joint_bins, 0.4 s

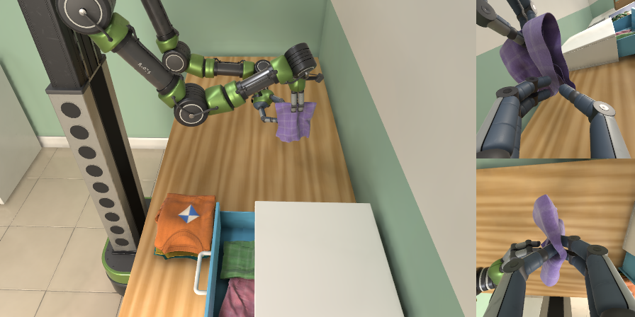R joints -10 28 88 43 -101 110, 624 -45 1052, 8 6 -99, 5 -100 -6, 0, tips 0 -4 141, 12 8 145, -12 8 145. L joints 0 9 77 63 -93 -29, 577 6 971, 51 -85 -12, -75 -37 -55, 12, tips 0 14 143, 12 -15 145, -12 -15 145. Torso joints 723. Base. Camera 470 -1089 1765, -3 74 -67, 100 3 -1

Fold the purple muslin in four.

128 128 128 128 128 128 0 128 128 128 128 128 128 128 128 128 124 126 126 134 140 125 23 128 125 129 128 132 128 128 132 128 128 128 128 128
